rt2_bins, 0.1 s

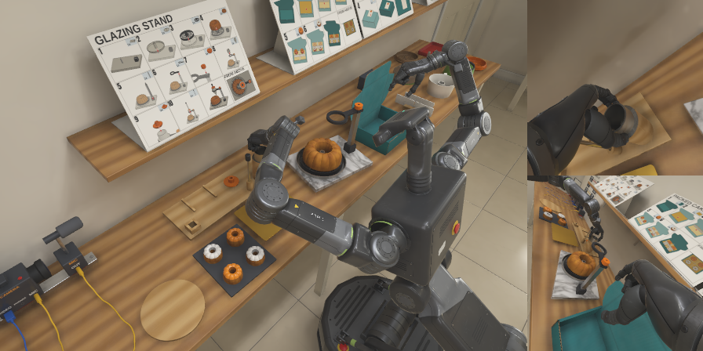R 362 -416 289, 24 24 -94, 65 68 34, 46, tips 14 5 124, 15 88 125, 7 44 74, -10 40 66, -21 39 60. L 638 75 131, 12 -1 -99, -99 6 -12, 56, tips 15 -8 125, 24 -78 126, 6 -81 125, -10 -41 65, -21 -39 59. Base. Camera -46 829 987, 48 -54 -69, -75 -67 0

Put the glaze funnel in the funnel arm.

0 128 128 128 128 128 128 132 128 128 128 128 128 128 128 128 128 128 128 128 128 128 128 128 128 128 128 128 128 155 128 121 127 127 132 127 128 132 127 128 128 126 128 128 127 128 128 128
